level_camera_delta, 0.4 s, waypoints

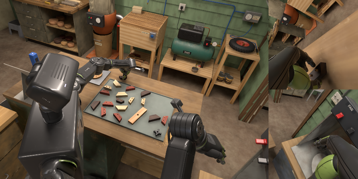R 252 561 313, 0 100 0, 98 0 19, 96, tips 15 -12 123, 21 106 124, 4 106 125, -13 107 122, -28 104 102. L -19 963 1212, -34 94 -3, -1 -4 -100, 19, tips 15 -23 124, 15 -71 126, 6 -44 74, -10 -40 66, -21 -39 59. Base. Camera 991, 5 67 74, 100 -7 0

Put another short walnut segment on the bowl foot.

R500500500 L500507500500500500498t500497500i500504499m500500500r500501499l500500500 B500500500
